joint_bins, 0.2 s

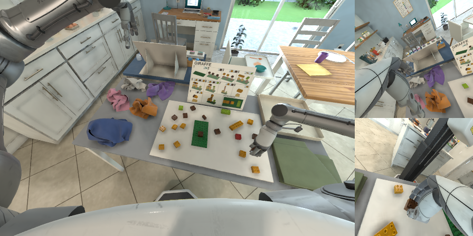R joints 21 82 -48 113 109 -77 -110, 358 -439 87, 0 -1 -100, -71 71 0, 26, tips 15 29 134, 26 71 135, 7 71 135, -11 44 62. L joints 82 51 -50 108 64 -97 68, 688 140 515, 0 0 -100, -100 0 0, 104, tips 9 10 133, 25 -112 135, 6 -113 135, -11 -113 131. Torso joints 794. Base. Camera 129 -6 723, 59 -4 -80, -6 -100 0

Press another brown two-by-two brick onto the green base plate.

142 116 130 129 129 144 176 27 128 126 129 128 129 128 128 129 128 128 129 127 128 128 128 128 128 128 128 255 128 128 128 128 128 128 128 128 128 128 128 128 128 128 128 128
